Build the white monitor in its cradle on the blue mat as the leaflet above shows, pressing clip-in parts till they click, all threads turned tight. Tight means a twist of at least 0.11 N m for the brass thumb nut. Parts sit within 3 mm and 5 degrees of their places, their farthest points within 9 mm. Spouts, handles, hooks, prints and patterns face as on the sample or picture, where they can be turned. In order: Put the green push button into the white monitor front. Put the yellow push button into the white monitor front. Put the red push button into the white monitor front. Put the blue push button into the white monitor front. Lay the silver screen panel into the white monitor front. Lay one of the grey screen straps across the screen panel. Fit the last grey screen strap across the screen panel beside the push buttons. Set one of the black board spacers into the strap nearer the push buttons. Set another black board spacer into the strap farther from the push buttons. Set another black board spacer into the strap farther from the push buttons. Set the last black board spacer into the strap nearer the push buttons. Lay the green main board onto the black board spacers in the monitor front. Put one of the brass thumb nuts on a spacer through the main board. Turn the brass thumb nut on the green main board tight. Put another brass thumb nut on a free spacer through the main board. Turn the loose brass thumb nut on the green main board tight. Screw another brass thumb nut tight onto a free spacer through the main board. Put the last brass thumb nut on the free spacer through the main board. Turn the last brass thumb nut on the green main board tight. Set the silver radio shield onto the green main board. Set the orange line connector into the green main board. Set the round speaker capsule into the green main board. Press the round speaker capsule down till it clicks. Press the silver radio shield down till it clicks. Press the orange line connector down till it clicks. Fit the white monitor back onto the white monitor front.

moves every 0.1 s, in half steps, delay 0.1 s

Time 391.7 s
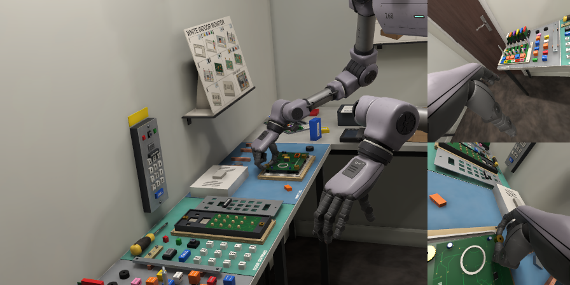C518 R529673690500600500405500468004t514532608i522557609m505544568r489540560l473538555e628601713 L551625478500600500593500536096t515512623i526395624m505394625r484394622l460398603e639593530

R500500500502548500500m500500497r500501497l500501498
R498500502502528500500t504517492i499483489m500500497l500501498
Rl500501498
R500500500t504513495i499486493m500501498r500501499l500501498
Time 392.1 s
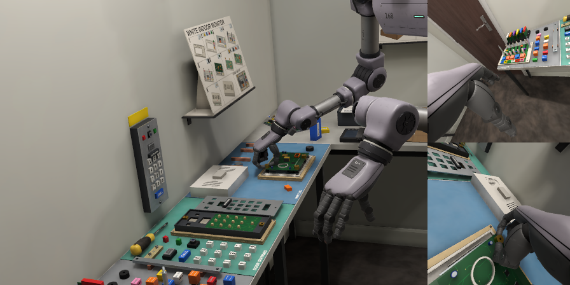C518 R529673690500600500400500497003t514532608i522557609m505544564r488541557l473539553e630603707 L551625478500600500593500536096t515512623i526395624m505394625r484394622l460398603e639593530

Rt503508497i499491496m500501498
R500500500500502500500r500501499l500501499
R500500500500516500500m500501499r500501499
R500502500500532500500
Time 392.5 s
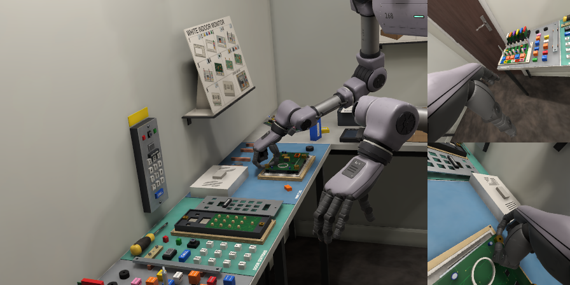C518 R529673690500600500400500499004t514531608i522557610m505545562r488542556l472540551e631603706 L551625478500600500593500536096t515512623i526395624m505394625r484394622l460398603e639593530

R502502500500534500500
R502500500500526500500t503511495i499490494
Rt504512495i499489493m500500501
R500502500500506500500t503509496i499492495
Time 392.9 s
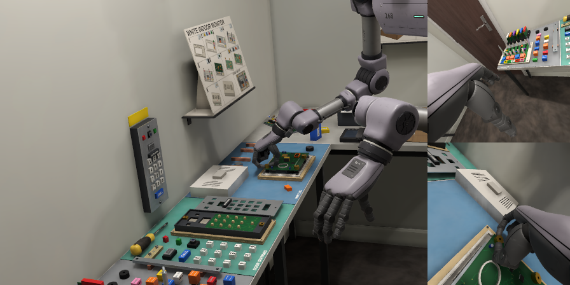C518 R530673690499600500402499520005t514531608i522557610m505545562r488543555l472540551e631604702 L551625478500600500593500536096t515512623i526395624m505394625r484394622l460398603e639593530

hold
R500500500t503509497
Rt503511496i499490495
Rt503509497i499492496
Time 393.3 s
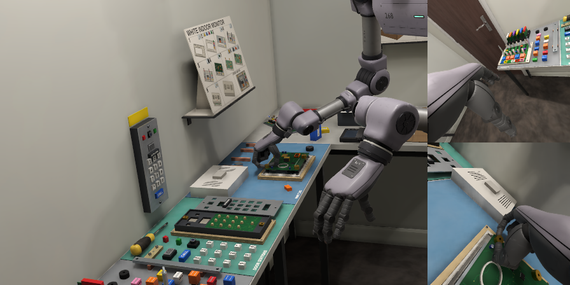C518 R530673690499600500402499521005t514531608i522557609m505545563r488543555l472540551e631605702 L551625478500600500593500536096t515512623i526395624m505394625r484394622l460398603e639593530

hold
Rt503507497i500493496
R500500500500498498500t501503499i500497499
R500500500500494498500t499500500i500501500
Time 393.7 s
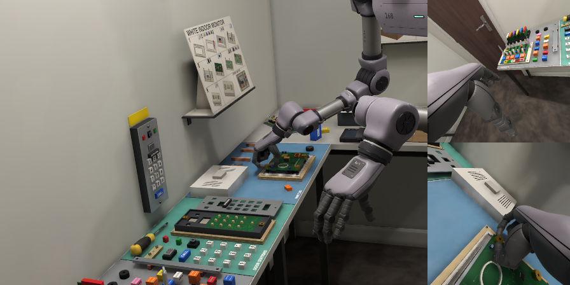C518 R530673691500600500402500521005t515531608i522557610m505545563r488543555l472540551e631605702 L551625478500600500593500536096t515512623i526395624m505394625r484394622l460398603e639593530

R500502500500480500500t500499500
R500502500500462500500
R498500500500440500500t500499500i500501500
R498500500500420500500t500497500i500503500
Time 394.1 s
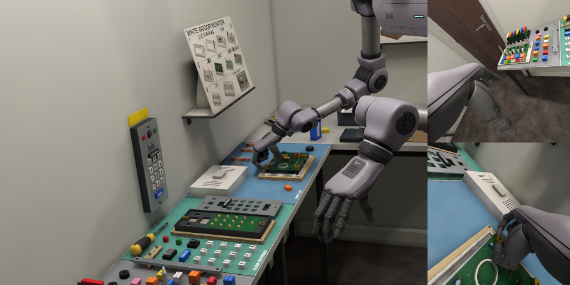C518 R529673690500600500400500494008t515529608i522558610m505545563r488543555l472540551e630603708 L551625478500600500593500536096t515512623i526395624m505394625r484394622l460398603e639593530

R500500500500410500500t500495501i501507500m500499503r500499503l500499502
R500500500500410500500t501495500i501508500m500499506r500498506l500499504
R500500496498408500500i501507500m500500506r500498508l500499505
R498500496498410500500m500500506l500499505
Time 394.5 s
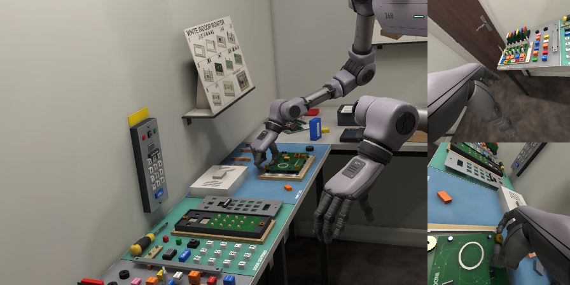C518 R529673690500600501425501434016t516524608i523566609m505544568r489541561l473539554e621597721 L551625478500600500593500536096t515512623i526395624m505394625r484394622l460398603e639593530

R498498498498420500500t500503500i500500501m500499506r500499505l500499505
R500498498498438498500t500504500i500496499m500499504
R500498498498462498500t501510497i499489496m500500499r500500499l500500499
Rt500499500i500499500m500500501r500500501l500500501
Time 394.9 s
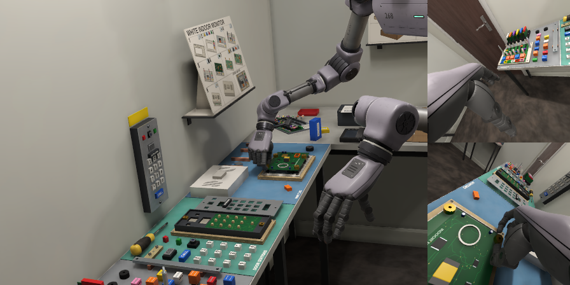C518 R529673690499600500462500408009t516529607i522562608m505544573r489540565l473538559e610594724 L551625478500600500593500536096t515512623i526395624m505394625r484394622l460398603e639593530

Rt500498501i500501501r500500501
Rt499498501i500505502
R500500500t500499501i500499501
Rt500503500i500496500
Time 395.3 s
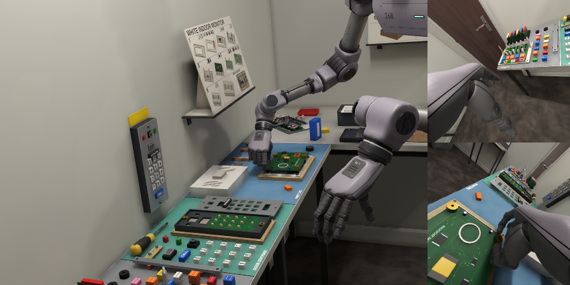C518 R529673690500600500463500407011t516528608i522564609m505543574r489540566l473538560e610594724 L551625478500600500593500536096t515512623i526395624m505394625r484394622l460398603e639593530

R500500500500502500500t500506500
Ri500495500
R502502500500506500500i500496500
R500500500500516500500t500500499i500499499
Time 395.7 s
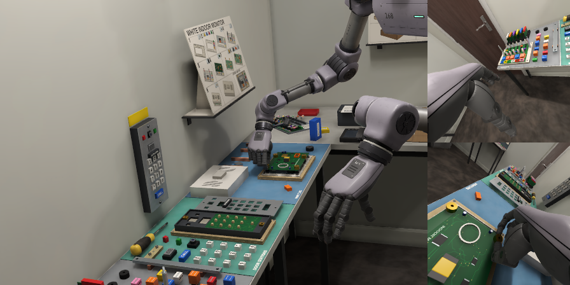C518 R529673690500600500460500408005t515532609i522559610m505543574r489540566l473538560e610594724 L551625478500600500593500536096t515512623i526395624m505394625r484394622l460398603e639593530

R500500500500530500500t501506497i499493496m500500498r500501498l500500498
R500502502500550500500t502509496i500492495m500500497r500500497
R502502502500566500500t501507497i499494497m500500497r500500497l500500497
R502502502500574500500t502508497i500493496m500500497r500500497
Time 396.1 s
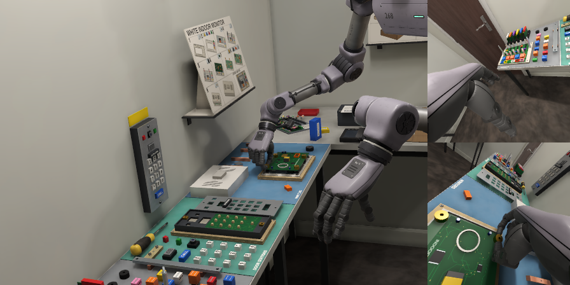C518 R529673690500600500432500427004t515532608i522558609m505544572r489540563l473538558e618596723 L551625478500600500593500536096t515512623i526395624m505394625r484394622l460398603e639593530

R502502500500574500500t502510496i499491495m500500497r500500497l500500498
R502502500502574500500t503512495i499489494m500500497r500500497l500500498
R502502500502574500500t503514494i499488493m500500497r500500497l500500498
R500500500502566502500t504515492i499486491m500500497r500501497l500500498
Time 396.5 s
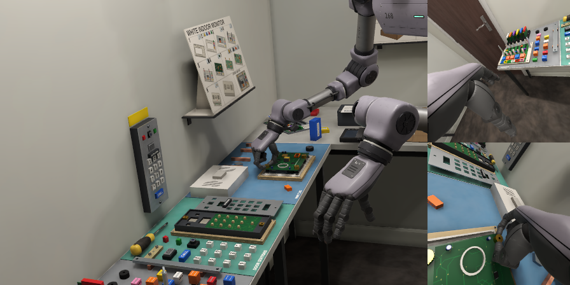C518 R529673690501600500404501472004t514532608i522558609m505544568r489540560l473538555e628601713 L551625478500600500593500536096t515512623i526395624m505394625r484394622l460398603e639593530

R500500500502552502500t504516492i499485491m500500497r500501497l500501498
R500500500500530500500t506518491i499483490m500500497l500501498
R500500500500512500500r500501498l500501498
Rm500501498l500501498
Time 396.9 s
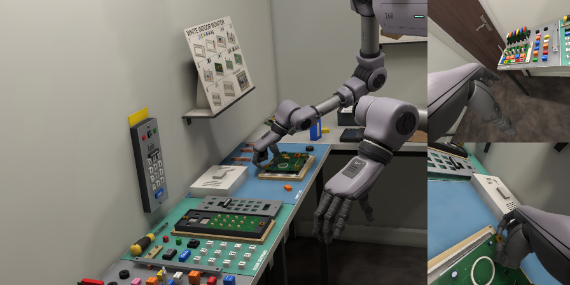C518 R530673690500600500400500496003t512532608i522558609m505544564r488541557l473539552e631603708 L551625478500600500593500536096t515512623i526395624m505394625r484394622l460398603e639593530

R500502500
R500502500502502500500
R500502500502516500500
R500502500500532500500
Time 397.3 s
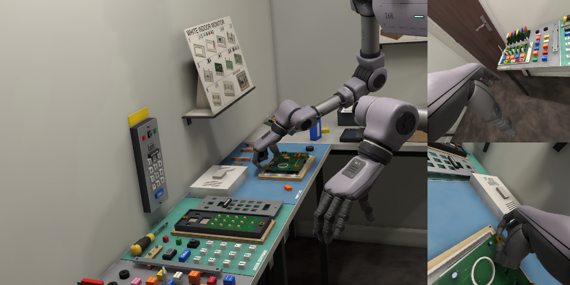C518 R529673690500600501400500501004t512532608i522558609m505545563r488542556l472540551e631603706 L551625478500600500593500536096t515512623i526395624m505394625r484394622l460398603e639593530

R500502500500534500500
R500502500500528500500
R500502500500518500500
hold
